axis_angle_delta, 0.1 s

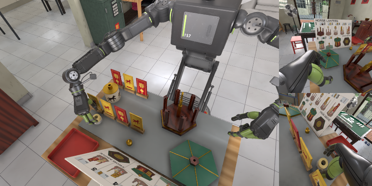R 642 -305 64, -18 20 -96, 83 56 -4, 55, tips 15 12 124, 24 82 125, 6 82 125, -10 40 66, -21 39 60. L 469 276 164, 0 -65 -76, -100 0 1, 34, tips 15 -13 124, 15 -80 125, 6 -44 74, -10 -40 66, -21 -39 60. Base. Camera 876 152 732, -53 -37 -76, -50 86 -8

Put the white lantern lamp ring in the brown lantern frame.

right position: 0.1 0.0 -0.6; gripper: 4.9; thumb: 0.0 0.6 0.0; index: 0.0 -0.5 0.0; middle: 0.0 -0.5 0.0; ring: 0.0 0.0 0.0; little: 0.0 0.0 0.0
left position: 0.0 0.0 0.0; gripper: 3.4; thumb: 0.0 0.0 0.0; index: 0.0 -0.1 0.0; middle: 0.0 0.0 0.1; ring: 0.0 0.0 0.0; little: 0.0 0.0 0.0
base: 0.0 0.0 0.0
